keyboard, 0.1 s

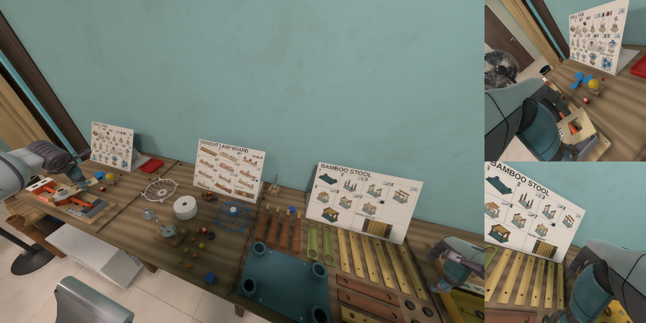R 551 526 185, 1 100 0, 64 -1 77, 50, tips 22 10 153, 22 106 154, 9 54 93. L -754 538 547, 0 100 0, 81 0 -58, 52, tips 21 -19 153, 34 -92 155, 9 -91 154. Base. Camera 1550, 0 60 80, 100 0 0

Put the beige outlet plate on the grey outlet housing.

R> x1 L> a9 f22 s1 q3 x15
